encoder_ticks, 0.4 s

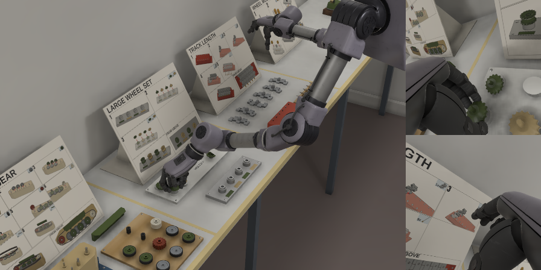R joints 41 -13 46 -32 -33 25, 760 -148 239, 34 -5 -94, 94 -6 34, 96, tips 15 -12 123, 26 105 124, 5 106 125, -16 106 122, -40 102 103. L joints -3 29 66 -11 -52 80, 382 607 41, 1 3 -100, -36 -93 -4, 27, tips 15 -25 124, 22 -68 126, 5 -67 125, -11 -40 61, -27 -38 56. Torso joints 619. Base. Camera -899 1566 1274, 64 -54 -54, -64 -77 1
2514,1898,2567,1683,1668,2334,96,15,-12,123,26,105,124,5,106,125,-16,106,122,-40,102,103,2019,2373,2804,1922,1460,2953,27,15,-25,124,22,-68,126,5,-67,125,-11,-40,61,-27,-38,56,619,0,0,2048

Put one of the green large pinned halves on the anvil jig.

2514,1898,2567,1682,1668,2335,96,15,-12,123,26,105,124,5,106,125,-16,106,122,-40,102,103,1843,2417,3059,1962,1433,2904,13,17,-40,120,21,-58,124,5,-61,123,-11,-41,57,-27,-38,53,619,0,0,2048
